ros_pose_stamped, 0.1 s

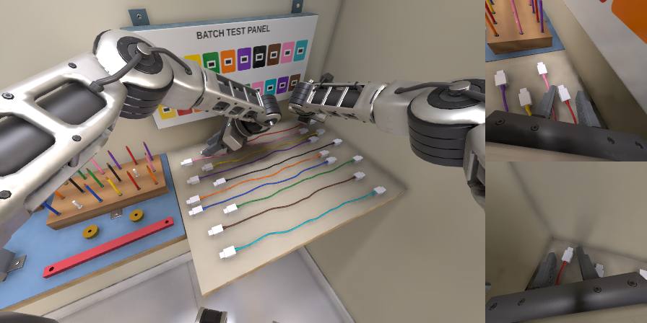R 725 -141 38, 69 -34 -64, -44 -90 0, 37. L 525 177 24, -2 77 -64, 100 3 1, 36. Base. Head 9 46. Camera 121 13 396, 69 11 -72, 15 -99 0
right_pose: {position: {x: 0.7248, y: -0.1410, z: 0.0382}, orientation: {x: 0.883, y: -0.205, z: 0.412, w: 0.096}}
right_gripper: {position: 0.0369}
left_pose: {position: {x: 0.5253, y: 0.1766, z: 0.0238}, orientation: {x: -0.631, y: -0.650, z: -0.297, w: 0.300}}
left_gripper: {position: 0.0360}
base: {forward: 0.0000, left: 0.0000, turn_left: 0.000}
head: {pan: 0.153, tilt: 0.796}

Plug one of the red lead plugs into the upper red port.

right_pose: {position: {x: 0.7241, y: -0.1360, z: 0.0342}, orientation: {x: 0.882, y: -0.209, z: 0.412, w: 0.098}}
left_pose: {position: {x: 0.5243, y: 0.1765, z: 0.0179}, orientation: {x: -0.631, y: -0.651, z: -0.294, w: 0.302}}
base: {forward: -0.0002, left: 0.0000, turn_left: 0.000}
head: {pan: 0.151, tilt: 0.793}
